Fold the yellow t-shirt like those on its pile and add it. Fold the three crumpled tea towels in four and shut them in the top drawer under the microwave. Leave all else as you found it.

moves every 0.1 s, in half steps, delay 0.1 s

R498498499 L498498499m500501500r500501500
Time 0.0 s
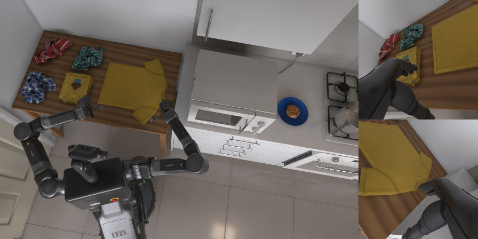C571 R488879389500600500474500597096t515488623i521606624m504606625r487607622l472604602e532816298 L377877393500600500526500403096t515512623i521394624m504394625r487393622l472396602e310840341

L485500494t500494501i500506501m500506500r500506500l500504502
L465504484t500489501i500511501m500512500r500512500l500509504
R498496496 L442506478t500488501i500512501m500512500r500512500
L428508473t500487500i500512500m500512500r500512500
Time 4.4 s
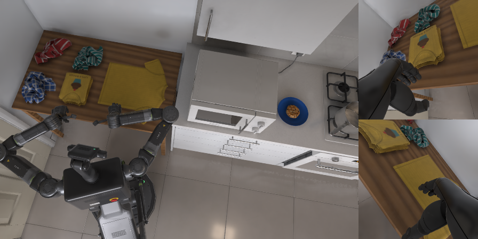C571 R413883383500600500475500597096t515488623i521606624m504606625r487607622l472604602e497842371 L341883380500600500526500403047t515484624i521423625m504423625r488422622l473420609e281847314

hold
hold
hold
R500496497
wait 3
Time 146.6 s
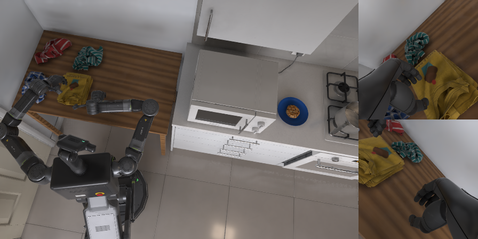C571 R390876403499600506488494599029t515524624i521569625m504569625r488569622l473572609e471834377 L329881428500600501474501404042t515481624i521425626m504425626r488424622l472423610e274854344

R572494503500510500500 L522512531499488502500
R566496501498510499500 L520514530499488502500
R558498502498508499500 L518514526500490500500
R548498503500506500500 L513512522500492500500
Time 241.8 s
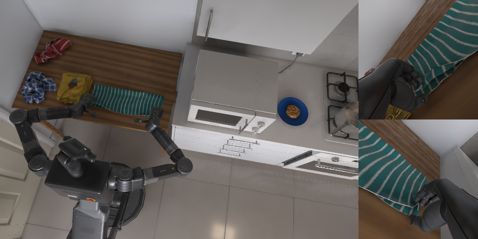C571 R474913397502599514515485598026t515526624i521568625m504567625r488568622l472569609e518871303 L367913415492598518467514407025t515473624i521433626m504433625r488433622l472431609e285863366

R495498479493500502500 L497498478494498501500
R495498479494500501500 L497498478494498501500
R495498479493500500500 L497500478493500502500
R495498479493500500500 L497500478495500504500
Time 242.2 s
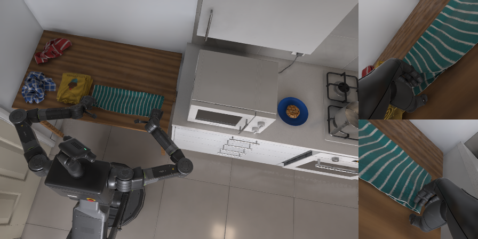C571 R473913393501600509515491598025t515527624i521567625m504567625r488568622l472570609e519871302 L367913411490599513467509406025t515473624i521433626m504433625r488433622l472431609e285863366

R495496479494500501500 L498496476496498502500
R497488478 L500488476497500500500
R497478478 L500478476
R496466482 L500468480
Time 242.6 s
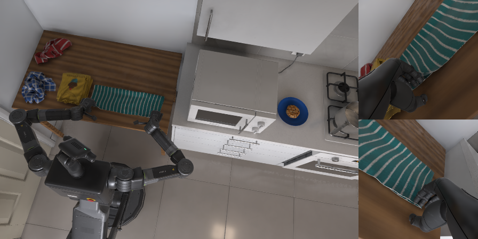C571 R472913389501600505515495599025t515527624i521567625m504567625r488568622l472570609e519869301 L367913406489599510467506406025t515473624i521433626m504433625r488433622l472431609e285862366

R494460488 L502462484498500499500e504478505
R494456495 L505456494498500496500e504474505
R491454499 L505454496498500496500
R489448502 L504448501499500494500
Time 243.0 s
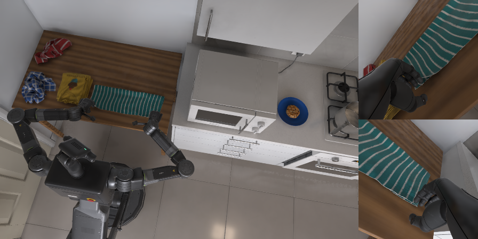C571 R472906387501600505515494599025t515527624i521567625m504567625r488568622l472570609e520867300 L367906403490599509467505406025t515473624i521433626m504433625r488433622l472431609e285858366

R486444502 L504444501498500493500
R485442504 L505440504498500493500
R485444507 L506444505498500496500
R492464504 L504464501500500497500
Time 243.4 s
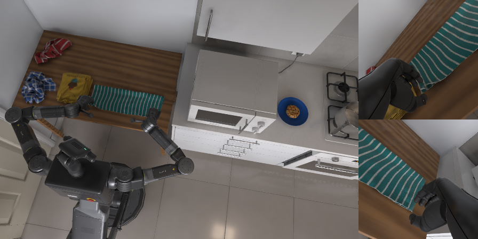C571 R469895387501600506515494599025t515527624i521567625m504567625r488568622l472570609e519865305 L369895404494600508468505406025t515473624i521433626m504433625r488433622l472431609e285854367

R496484502
R498496499 L498498499
hold
hold
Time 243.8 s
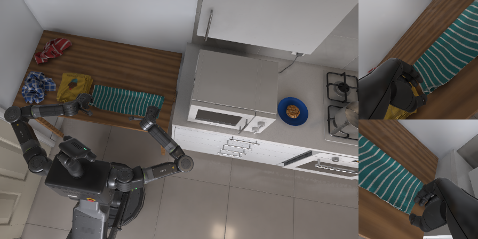C571 R468890388501600505515495599025t515527624i521567625m504567625r488568622l472570609e518865307 L369890404495600507468505406025t515473624i521433626m504433625r488433622l472431609e285852367

B500499498
B499498494
L500498497 B499497490
B499496487
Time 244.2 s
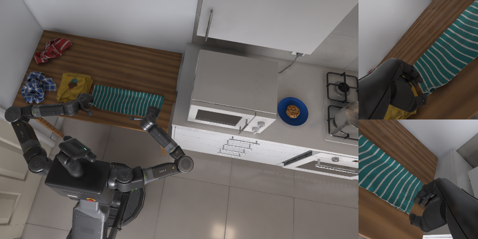C571 R469890388501600505515495599025t515527624i521567625m504567625r488568622l472570609e519865306 L371890405495600507467505406025t515473624i521433626m504433625r488433622l472431609e286852367

B498496485
B498496484
B498496485
B499495486
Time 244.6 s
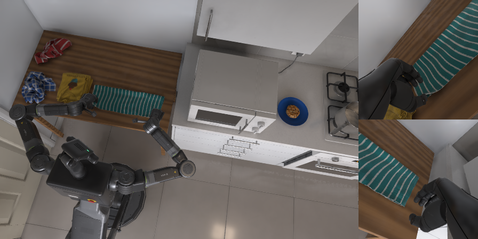C571 R475890383501600505519495598025t515527624i521567625m504567625r488568622l472570609e522865300 L377890404495600508463505407025t515473624i521433626m504433625r488433622l472431609e291852370

B499496489
B499498492
hold
B500500498
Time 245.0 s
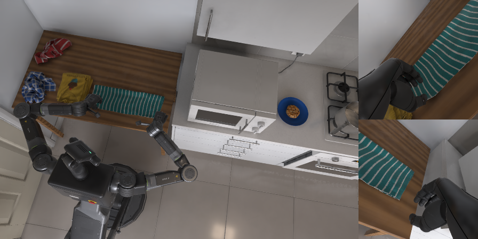C571 R480890379501600505523495597025t515527624i521567625m504567625r488568622l472570609e524865294 L383890403496600508460505408025t515473624i521433626m504433625r488433622l472431609e296852373

B500499498
B500499496
B499498495
B499498493
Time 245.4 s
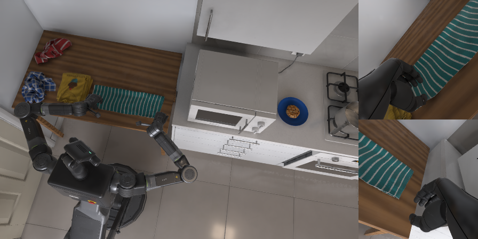C571 R481890378501600505523495597025t515527624i521567625m504567625r488568622l472570609e524865293 L384890403496600508459505409025t515473624i521433626m504433625r488433622l472431609e297852373

B499497492
B499498492
B499497492
B499498492
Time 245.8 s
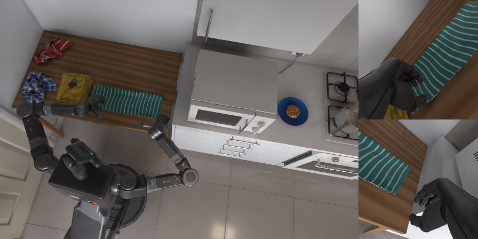C571 R484890376502600505525495597025t515527624i521567625m504567625r488568622l472570609e525865290 L388890402496600508457505410025t515473624i521433626m504433625r488433622l472431609e300852375

B499498492
B499498493
B500498494
B500499496
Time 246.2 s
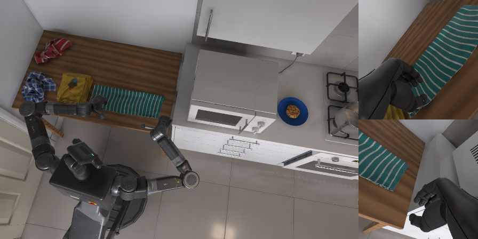C571 R487890373502600505528495596025t515527624i521567625m504567625r488568622l472570609e526865286 L391890402496600508455505411025t515473624i521433626m504433625r488433622l472431609e303852376

hold
hold
hold
hold
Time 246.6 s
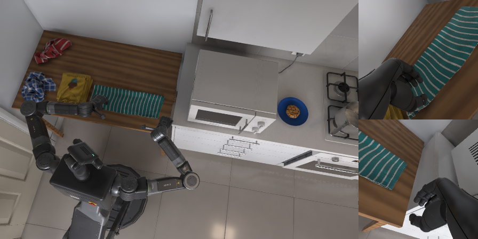C571 R488890372502600505528495596025t515527624i521567625m504567625r488568622l473570609e527865285 L393890402496600508455505411025t515473624i521433626m504433625r488433622l472431609e304852377

hold
Rl498499500
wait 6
Rl498500500
hold
hold
hold
hold
hold
Rl498501501
R498494493
R497482478507502498500
R497468460512506497500
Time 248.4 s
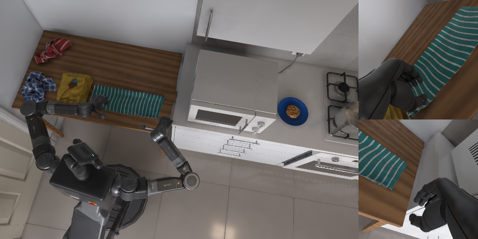C571 R488890371502600505528494596025t515527624i521567625m504567625r488568622l472570610e527865285 L393890402496600508455505411025t515473624i521433626m504433625r488433622l472431609e304852376

R496458448515508496500l500499500
R498456444518508496500l501499499
R505460449522506494500
R513464455523502492500
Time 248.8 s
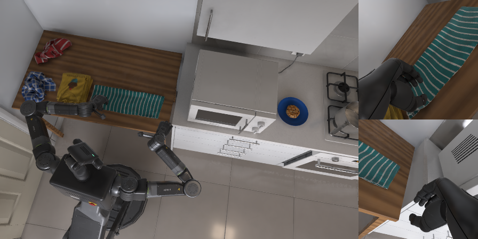C571 R488882362506598517533482593025t515527624i521567625m504567625r488568622l472569609e528860275 L393890402496600508455505411025t515473624i521433626m504433625r488433622l472431609e304852376

R519472464523500492500
R515484479514498495500
R508494493
hold
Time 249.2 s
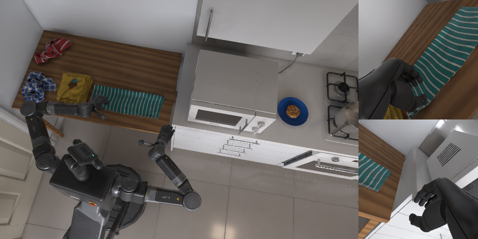C571 R491877356510595530532469590025t515527624i521567625m504567625r488568622l472569609e528853259 L393890402496600508455505411025t515473624i521433626m504433625r488433622l472431609e304852376

R499498502500500500500
hold
B500499498
B499492487
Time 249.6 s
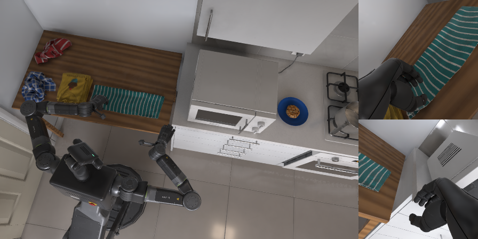C571 R492877357510595530531469590025t515527624i521567625m504567625r488568622l472569609e528853259 L393890402496600508455505411025t515473624i521433626m504433625r488433622l472431609e304852377

B498480470
B497469452
B496461440
B495458435
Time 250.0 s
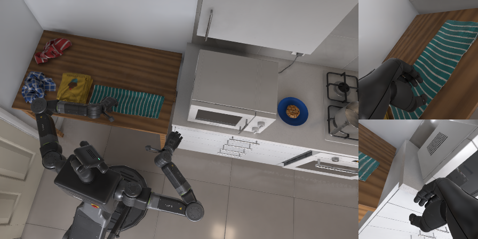C571 R507877343513595528540469586025t515527624i521567625m504567625r488568622l472569609e533853246 L413891398497600508446505416025t515473624i521433626m504433625r488433622l472431609e318852380

B496459437
B496465446
B497474460
B499487480
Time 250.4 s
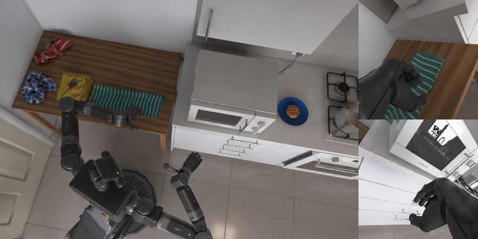C571 R533878314517595526554469578025t515527624i521567625m504567625r488568622l472569609e541853214 L450890384498600509433505426025t515473624i521433626m504433625r488433622l472431609e354852384

hold
hold
hold
hold
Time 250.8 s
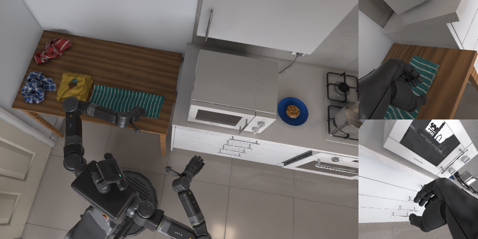C571 R534877312518595525555469577025t515527624i521567625m504567625r488568622l472569609e543854208 L452891384499600508431505427025t515473624i521433626m504433625r488433622l472431609e360852384

R503500492
hold
hold
hold
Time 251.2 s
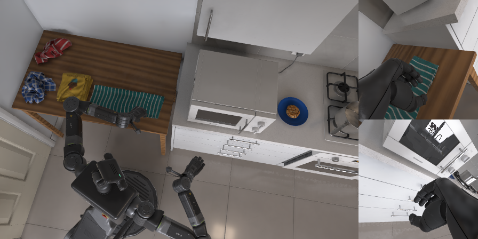C571 R535877311518595525556469577025t515527624i521567625m504567625r488568622l472569609e542853207 L453890383499600509431505428025t515473624i521433626m504433625r488433622l472431609e361852384

L492478497502500497500
L490454493502500494500
L487434491503500492500
L485426489504500491500
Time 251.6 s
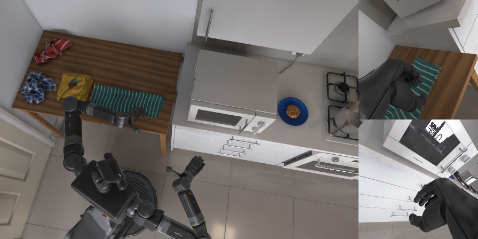C571 R535877311518595525556469577025t515527624i521567625m504567625r488568622l472569609e542853207 L452885382501600510432508428025t515473624i521433626m504433625r488433622l472431609e360851384

L483420490505500489500
L481418489504500488500e480464493
L481418489503500490500
L483422490504500491500
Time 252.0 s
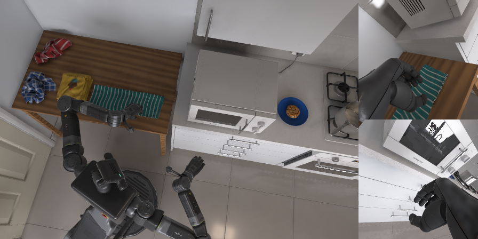C571 R535877311518595525556469577025t515527624i521567625m504567625r488568622l472569609e542853207 L449869380509599513432516428025t515473624i521433626m504433625r488433622l472431609e356845383

L486430492503500492500
L489446492502502494500
L494468495
L497486498501500498500
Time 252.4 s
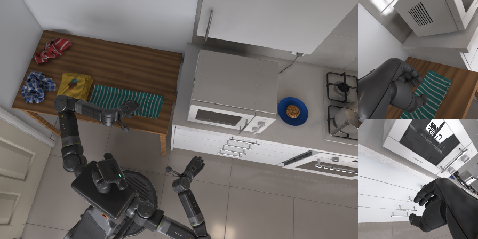C571 R535877311518595525556469577025t515527624i521567625m504567625r488568622l472569609e542853208 L447856379514598515433521429025t515473624i521433626m504433625r488433622l472431609e354840382

L498498499
hold
hold
B500494499
B501484497
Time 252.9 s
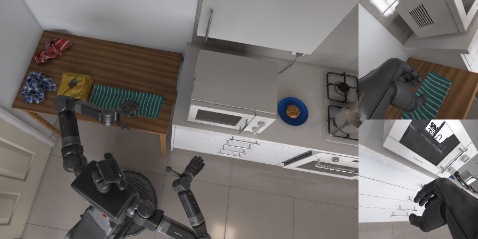C571 R535877311518595525556469577025t515527624i521567625m504567625r488568622l472569609e542853208 L447855379514598515433521429025t515473624i521433626m504433625r488433622l472431609e354839382

B502471495
B503461493
B503451492
B504444491
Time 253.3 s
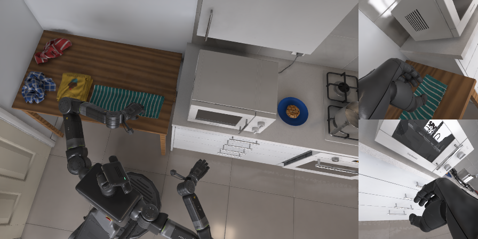C571 R544877305519595525557469576025t515527624i521567625m504567625r488568622l472569609e550853201 L457855374515598515432521429025t515473624i521433626m504433625r488433622l472431609e365839378

B504439490
B504436489
B504435489
B504436489
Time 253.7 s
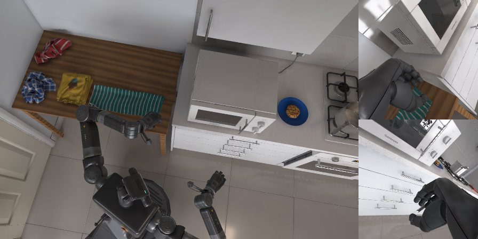C571 R567877289519595525559469575025t515527624i521567625m504567625r488568622l472569609e570853185 L482855360515598515430521431025t515473624i521433626m504433625r488433622l472431609e389839367

B504442490
B503447491
B503456492
B502466494
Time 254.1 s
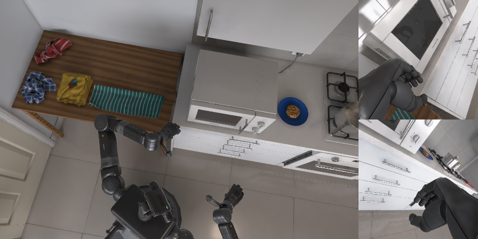C571 R590878272520595524561469573025t515527624i521567625m504567625r488568622l472569609e589853168 L507855345515598514428521434025t515473624i521433626m504433625r488433622l472431609e414839355

B502478496
B501489499
hold
hold
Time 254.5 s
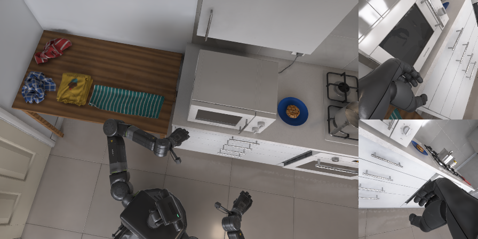C571 R599877264520595524562469572025t515527624i521567625m504567625r488568622l472569609e598854161 L517855339515598514427521434025t515473624i521433626m504433625r488433622l472431609e423839350

hold
hold
hold
hold
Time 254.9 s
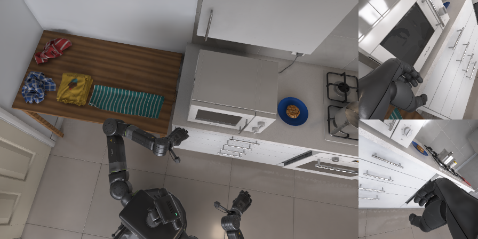C571 R598877265520595524562469572025t515527624i521567625m504567625r488568622l472569609e597853161 L516855339515598514427521434025t515473624i521433626m504433625r488433622l472431609e424839350

hold
hold
R497498500
R496500505500498500500
R497504515500492503500
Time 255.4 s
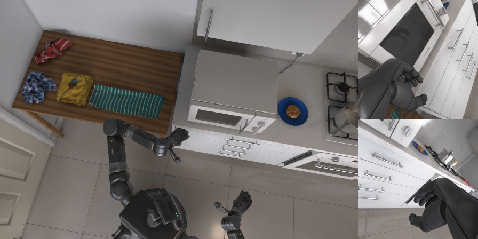C571 R598877265520595524562469572025t515527624i521567625m504567625r488568622l472569609e597853161 L516855339515598514427521434025t515473624i521433626m504433625r488433622l472431609e424839350

R496508526501486506500
R494514538504480508500
R492518549506476509500
R491522560510470510500
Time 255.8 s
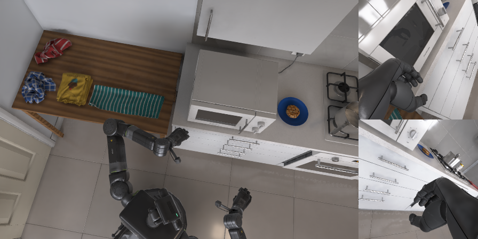C571 R598879270515595526556470577025t515527624i521567625m504567625r488568622l472569609e598855163 L517855339515598514427521434025t515473624i521433626m504433625r488433622l472431609e424839350

R490524567513466509500
R491526573517464510500e511522533
R493526577520466510500e512524534
R498526580527468507500e512528538
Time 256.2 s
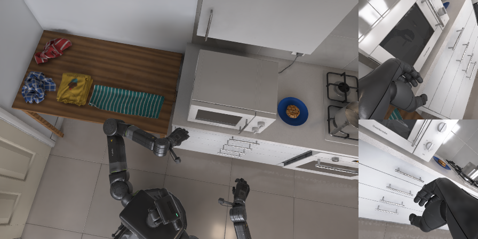C571 R596885284501593536540467586025t515527624i521567625m504567625r488568622l472569609e601860169 L517855339515598514427521434025t515473624i521433626m504433625r488433622l472431609e424839350

R501528580531470505500e509534541
R505530578535474503500e508536540
R511528573538480498500
R519532569541486495500
